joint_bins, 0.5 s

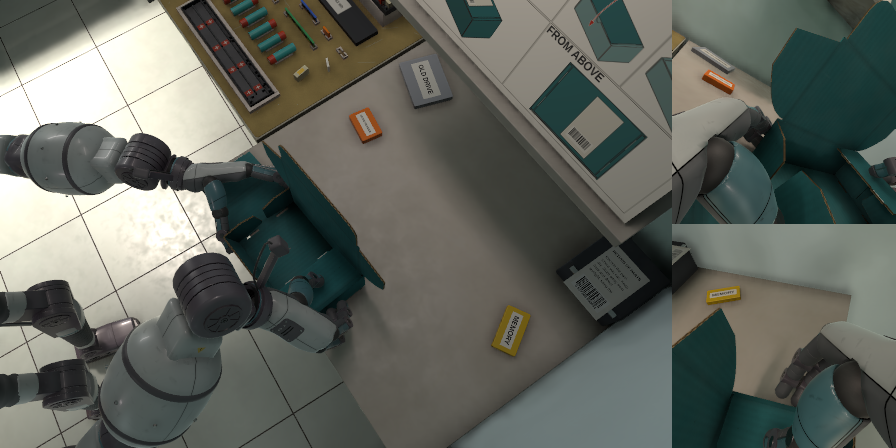R joints 47 19 -16 112 5 -104 102, 746 -212 79, 37 42 -83, 30 -90 -32, 37, tips 22 29 153, 30 86 154, 6 86 155. L joints 28 20 -25 109 30 -26 63, 680 -24 27, 28 -89 -36, -96 -26 -8, 119, tips 22 17 149, 28 -145 144, 6 -141 149. Torso joints 465. Base. Camera 753 -398 934, 6 33 -94, 94 -34 -6

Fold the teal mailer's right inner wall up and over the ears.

126 135 92 121 80 136 135 55 128 128 128 128 128 128 128 125 128 128 128 128 127 128 128 128 255 128 128 128 128 128 128 128 128 128 128 128 128 128
